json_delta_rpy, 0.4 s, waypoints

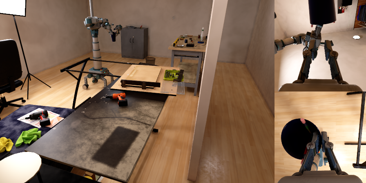R 456 -193 219, 42 11 -90, 0 -99 -12, 5. L 440 -43 272, 1 -100 -6, 99 0 17, 21. Base. Camera 1938 -3115 654, -31 85 -42, 94 33 0

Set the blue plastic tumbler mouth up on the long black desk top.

{"right": {"position": {"x": 1.4, "y": 0.5, "z": -0.3}, "rotation": {"roll": -0.1, "pitch": 0.1, "yaw": 0.0}, "grip": 0.00}, "left": {"position": {"x": 1.5, "y": 0.5, "z": -0.6}, "rotation": {"roll": -0.1, "pitch": 0.0, "yaw": 0.0}}, "base": {"forward": -61.7, "left": -32.3, "turn_left": 0.1}}
